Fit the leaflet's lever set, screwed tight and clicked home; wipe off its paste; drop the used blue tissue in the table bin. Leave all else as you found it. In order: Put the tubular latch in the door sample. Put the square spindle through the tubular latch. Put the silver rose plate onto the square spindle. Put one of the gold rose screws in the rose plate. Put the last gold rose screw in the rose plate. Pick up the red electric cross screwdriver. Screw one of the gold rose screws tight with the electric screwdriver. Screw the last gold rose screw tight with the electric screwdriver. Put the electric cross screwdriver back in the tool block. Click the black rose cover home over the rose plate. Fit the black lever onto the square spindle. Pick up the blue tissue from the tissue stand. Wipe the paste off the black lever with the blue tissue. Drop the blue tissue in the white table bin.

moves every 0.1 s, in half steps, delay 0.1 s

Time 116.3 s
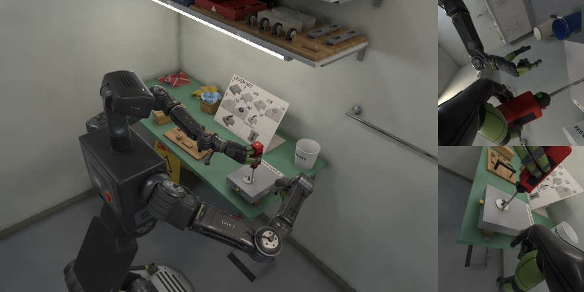C539 R570752486500600500476500597040t515509625i515585625m506544574r490540566l479539559e539707400 L543722519587525542456502590036t516478623i523427626m506427626r490457556l478458551e436683567

L497492493498500502500e507482497
L497490493498496502500t504471492i499519495e509484496
L497488493500494500500e509494496
L497488493500492498500t503472492i498518495m499517493e512496492
Re501498504 L497488493498490498500t502473493i498516496m499516494e514496491
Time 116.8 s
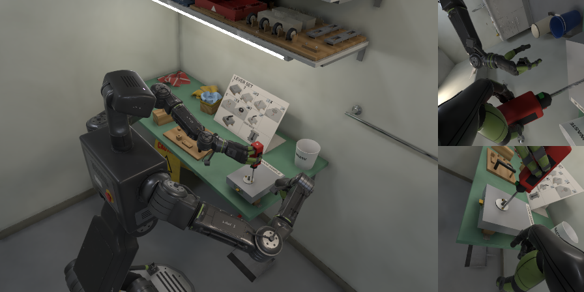C539 R570752486500600500476500597040t515509625i515585625m506544574r490540566l479539559e539707400 L543721518584527548450501587036t518479624i524428626m507428625r490457556l478458551e439679566

L497488495498488498500t501474493i498515496m499515494e517498487
L496484497i498514496m499514495e510498492
L496474499498502498500t502475494i498513497e495490503
L493470503498508500500t501475494m499512496e486482509
L495452505500512498500e484468509
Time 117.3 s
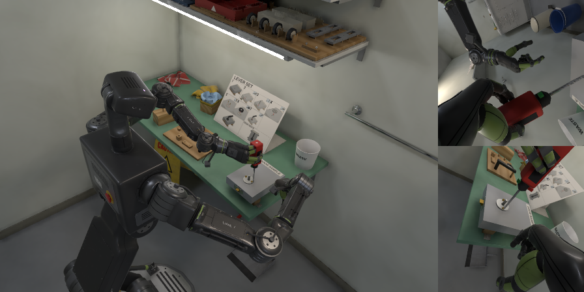C539 R570752485500600500476500597040t515509625i515585625m506544574r490540566l479539559e539707400 L543717517583526550448502585036t519480624i524429625m506430625r490457556l478458551e440676565

L487460516500514500500t499474493e470472518
L475470532498516498500e454484527
L470490539498514498500e447506532
L470510535500512500500t498475494m500511496
L479522522
